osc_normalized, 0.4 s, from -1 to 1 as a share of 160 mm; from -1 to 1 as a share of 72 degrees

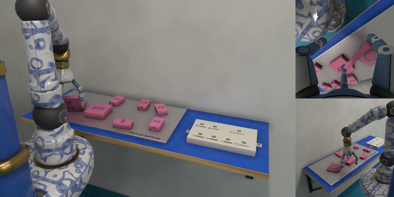R 307 135 96, -8 -3 -100, 92 39 -8, 113, tips 0 -58 148, 61 31 147, -59 30 147. Base. Camera -583 -606 584, 85 33 -40, 36 -93 0

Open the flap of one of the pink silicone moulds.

[-0.157, -0.065, -0.254, -0.049, 0.119, 0.001, -0.38, 0.000, 0.000, 0.000, 0.000, 0.000, 0.000, 0.000, 0.000, 0.000, 0.000, 0.000, 0.000]
